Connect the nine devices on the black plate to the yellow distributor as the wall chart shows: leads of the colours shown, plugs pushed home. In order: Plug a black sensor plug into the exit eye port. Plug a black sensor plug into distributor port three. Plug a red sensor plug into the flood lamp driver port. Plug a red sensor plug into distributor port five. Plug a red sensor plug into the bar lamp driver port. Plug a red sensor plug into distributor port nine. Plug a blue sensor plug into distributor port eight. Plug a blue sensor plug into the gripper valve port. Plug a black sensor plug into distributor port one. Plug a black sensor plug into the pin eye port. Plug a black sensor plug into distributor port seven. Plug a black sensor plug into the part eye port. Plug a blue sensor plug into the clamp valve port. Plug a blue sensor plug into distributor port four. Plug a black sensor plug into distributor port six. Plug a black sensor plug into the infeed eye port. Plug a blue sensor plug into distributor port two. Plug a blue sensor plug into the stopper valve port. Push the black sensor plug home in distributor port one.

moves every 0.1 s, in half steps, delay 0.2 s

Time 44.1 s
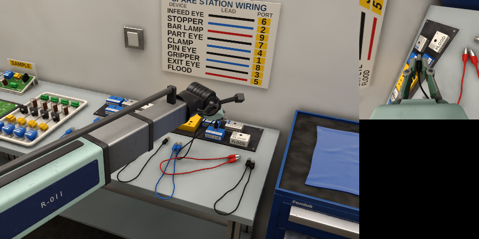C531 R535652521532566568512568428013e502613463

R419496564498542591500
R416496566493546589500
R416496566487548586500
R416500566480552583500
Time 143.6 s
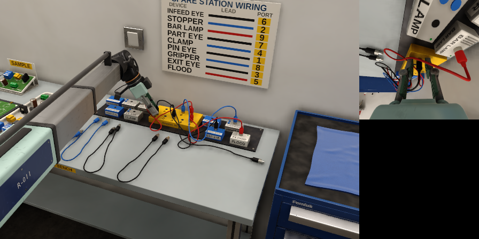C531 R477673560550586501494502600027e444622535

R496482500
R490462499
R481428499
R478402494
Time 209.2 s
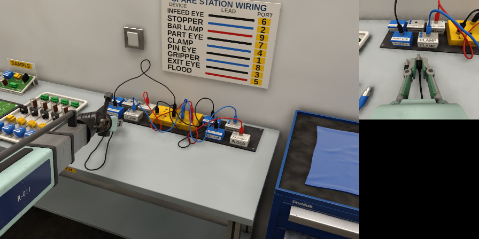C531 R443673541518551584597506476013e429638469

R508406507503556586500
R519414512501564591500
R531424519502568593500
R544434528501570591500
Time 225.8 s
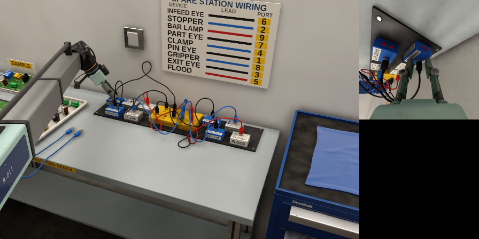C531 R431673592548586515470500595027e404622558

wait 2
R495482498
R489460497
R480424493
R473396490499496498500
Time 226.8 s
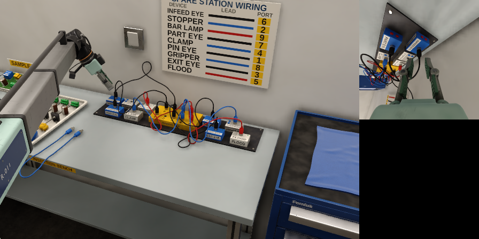C531 R426656590548586517464502593027e399606554

R474458439460402465500
R478476432458398462500
R477488428456398458500
R477496428456400456500
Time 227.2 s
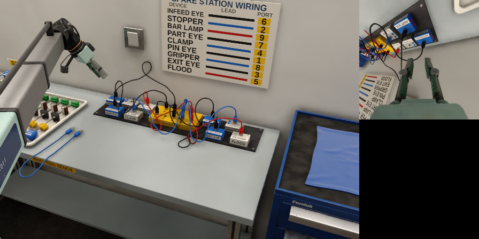C531 R421645582552582525427527563027e393600540

R479500427457402453500
R481502426457402453500
R478502425458402450500
R480502424459404448500
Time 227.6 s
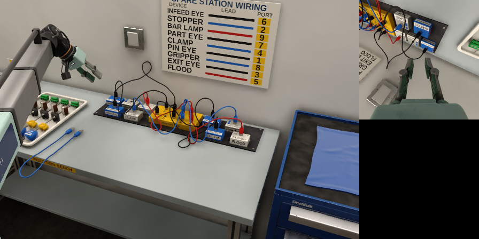C531 R418644570554576536417555508027e390602523

R480504424459406443500
R480502424458406441500
R478502425458408439500
R478502425460408438500
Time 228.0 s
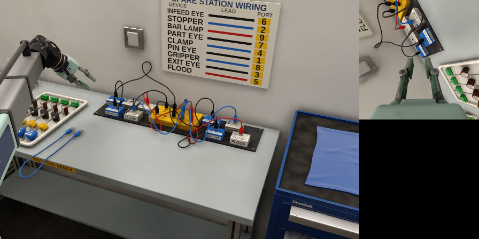C531 R414645558553570547446571455027e387606504

R478506425463410434500
R478512425463412431500
R480522428466414427500
R479530431468416426500
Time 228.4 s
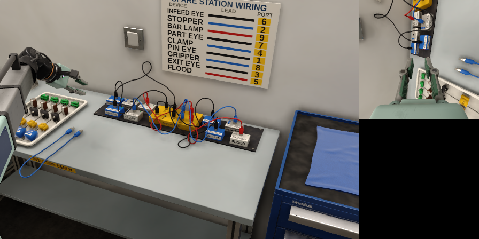C531 R411645546550564559502567425027e387610486

R482542439468416424500
R484554447470418423500
R488566459474424425500
R491576468478434432500
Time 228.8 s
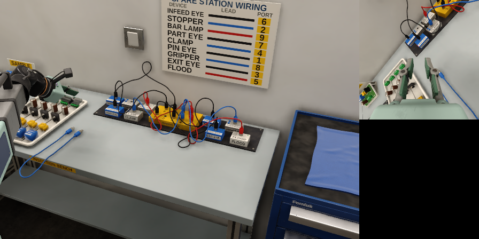C531 R408650536544556570560540430027e387618470

R493582479485452449500
R495580487490468466500
R497562495495482482500
R499542498
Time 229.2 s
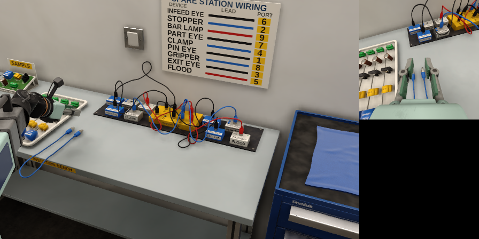C531 R406662531538550578588506453027e389631462

R500524500
hold
hold
hold
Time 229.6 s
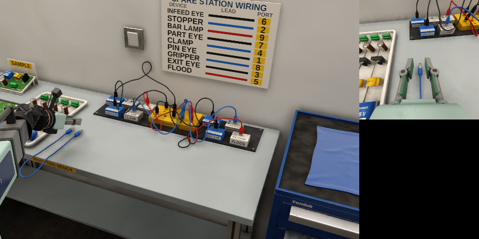C531 R406669530536550579591500458027e390636461

hold
R499510498
R499522498500502500500
R499536498
R499544498497502499500
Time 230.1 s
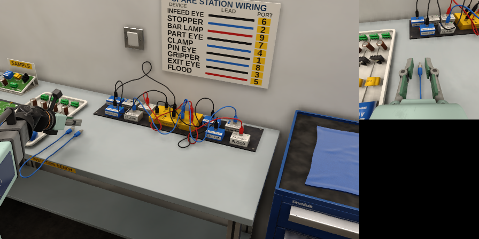C531 R406670530536550579591500458027e390637461

R499548498
R499546498
R500540500
R500530500
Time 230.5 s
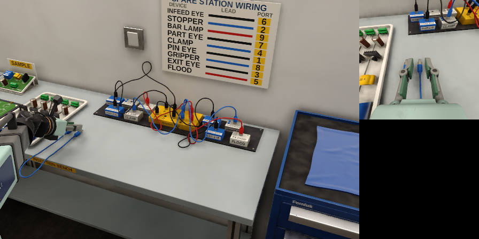C531 R406677530537550578591500458027e389643462

hold
R502510499
hold
hold
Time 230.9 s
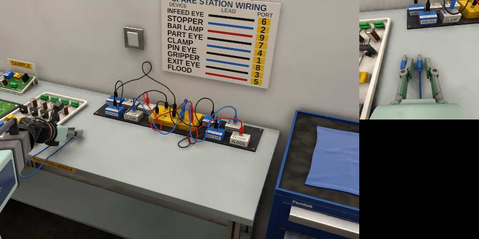C531 R406682530537551578591500457027e389646462

hold
R500500500500500500472
hold
hold
hold
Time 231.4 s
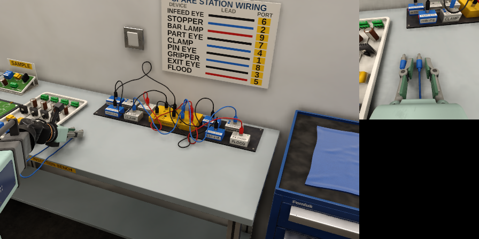C531 R406682530537551578590500457025e389646462

hold
hold
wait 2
R503482498
R507460496501500502500
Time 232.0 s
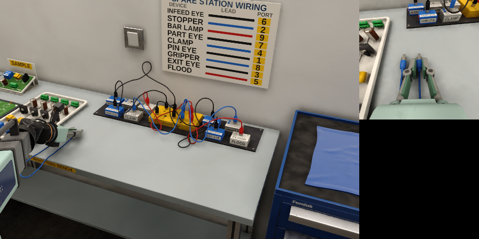C531 R406682530537551578590500457013e389646462

R515426494502504508500
R520400491505510518500
R526384492510522538500
R530380492515534558500
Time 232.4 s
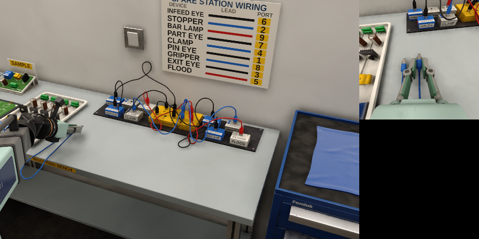C531 R408673529536551578590503456013e391638461

R542388497518544572500
R556400501520550580500
R570420506520554583500
R585438512518558584500
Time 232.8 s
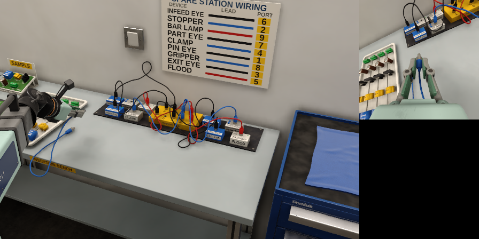C531 R414655528533557575571537440013e398620461

R598458518517560582500
R605472523514562582500
R609484526513564580500
R610490527512566578500
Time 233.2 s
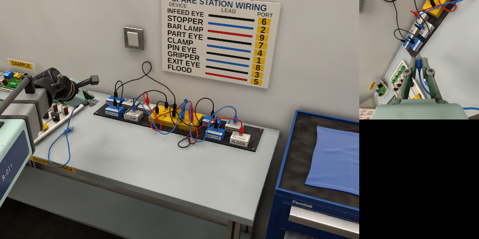C531 R428646531529565571525566429013e412609465

R608494528511568576500
R608496533510570575500
R608496536509572573500
R606496541508572571500
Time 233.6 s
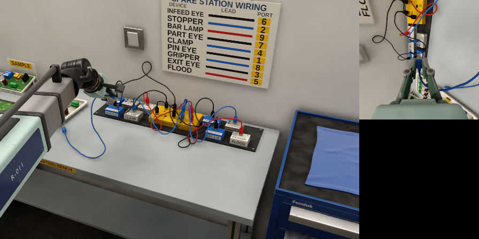C531 R446645535524572565469570435013e429605473

R604498545505574570500
R603498547504576569500
R602500550503578567500
R600504551503580565500
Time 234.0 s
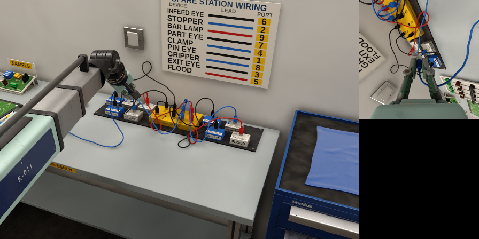C531 R462645542520578559423550460013e445601484

R599516552503582563500
R594534552501580559500
R583562545501570550500
R565586537499556539500
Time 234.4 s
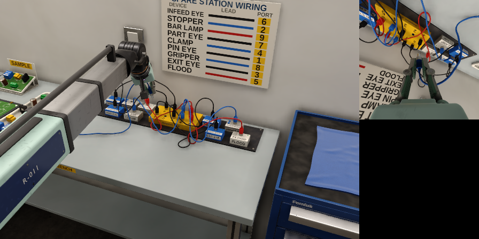C531 R478647550516584552402518501013e461600496

R542594522499536523500
R523588512
R509566504
R503544501
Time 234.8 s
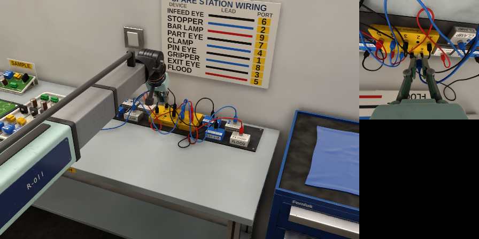C531 R487660555514586548403501525013e470611504

R500524500
hold
hold
hold
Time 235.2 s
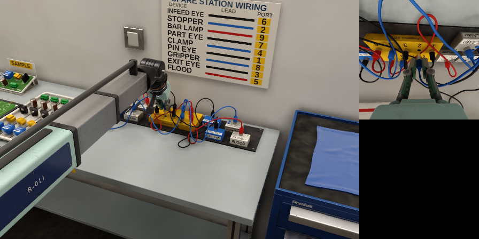C531 R487666555514586549404501526013e470616504

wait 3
R500506500
R500514500
R498518501
R498522501
R500522500
